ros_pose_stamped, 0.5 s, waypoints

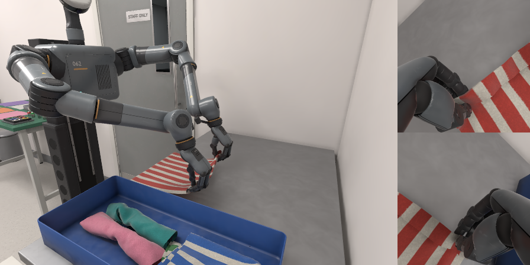R 670 -72 859, -27 0 -96, 96 2 -27, 0, tips 17 44 121, 24 56 125, 6 55 123, -13 51 121. L 646 160 856, -28 0 -96, -96 0 28, 0, tips 17 -45 120, 24 -58 124, 6 -57 124, -13 -53 121. Base. Camera 992 -624 1260, -46 83 -32, 87 49 0
right_pose: {position: {x: 0.6697, y: -0.0721, z: 0.8591}, orientation: {x: -0.694, y: -0.707, z: 0.098, w: 0.098}}
right_gripper: {position: 0.0000}
right_thumb: {thumb_x: 0.0170, thumb_y: 0.0436, thumb_z: 0.1211}
right_index: {index_x: 0.0243, index_y: 0.0565, index_z: 0.1246}
right_middle: {middle_x: 0.0056, middle_y: 0.0553, middle_z: 0.1232}
right_ring: {ring_x: -0.0130, ring_y: 0.0514, ring_z: 0.1207}
left_pose: {position: {x: 0.6457, y: 0.1595, z: 0.8564}, orientation: {x: 0.702, y: -0.699, z: -0.098, w: 0.099}}
left_gripper: {position: 0.0000}
left_thumb: {thumb_x: 0.0172, thumb_y: -0.0445, thumb_z: 0.1205}
left_index: {index_x: 0.0245, index_y: -0.0579, index_z: 0.1240}
left_middle: {middle_x: 0.0056, middle_y: -0.0572, middle_z: 0.1235}
left_ring: {ring_x: -0.0131, ring_y: -0.0535, ring_z: 0.1213}
base: {forward: 0.0000, left: 0.0000, turn_left: 0.000}

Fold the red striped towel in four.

right_pose: {position: {x: 0.6690, y: -0.0720, z: 0.8597}, orientation: {x: -0.694, y: -0.707, z: 0.098, w: 0.098}}
right_thumb: {thumb_x: 0.0192, thumb_y: 0.0590, thumb_z: 0.1142}
right_index: {index_x: 0.0233, index_y: 0.0433, index_z: 0.1192}
right_middle: {middle_x: 0.0056, middle_y: 0.0512, middle_z: 0.1213}
right_ring: {ring_x: -0.0131, ring_y: 0.0513, ring_z: 0.1207}
left_pose: {position: {x: 0.6450, y: 0.1594, z: 0.8569}, orientation: {x: 0.702, y: -0.699, z: -0.098, w: 0.098}}
left_thumb: {thumb_x: 0.0195, thumb_y: -0.0576, thumb_z: 0.1145}
left_index: {index_x: 0.0235, index_y: -0.0460, index_z: 0.1191}
left_middle: {middle_x: 0.0056, middle_y: -0.0527, middle_z: 0.1213}
left_ring: {ring_x: -0.0133, ring_y: -0.0534, ring_z: 0.1213}
base: {forward: 0.1184, left: 0.0000, turn_left: -0.001}
